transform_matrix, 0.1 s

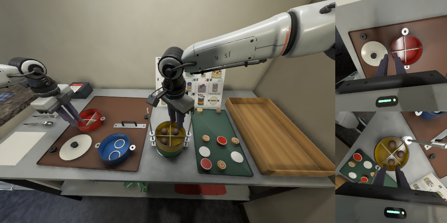R 449 -38 136, 7 -10 -99, 79 61 0, 32. L 495 435 92, 0 0 -100, 100 -7 0, 22. Base. Head 0 45. Camera 151 0 504, 71 0 -71, 0 -100 0
right matrix: -0.604 0.793 0.073 0.449 0.787 0.609 -0.097 -0.038 -0.122 -0.001 -0.993 0.136; gripper: 0.032
left matrix: 0.066 0.998 -0.003 0.495 0.998 -0.066 -0.003 0.435 -0.003 -0.003 -1.000 0.092; gripper: 0.022
base: 0.000 0.000 0.000
head: -0.001 0.786

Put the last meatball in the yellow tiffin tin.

right matrix: -0.594 0.801 0.071 0.454 0.796 0.598 -0.094 -0.042 -0.118 0.001 -0.993 0.137
left matrix: 0.067 0.998 -0.004 0.495 0.998 -0.067 -0.004 0.435 -0.004 -0.003 -1.000 0.092
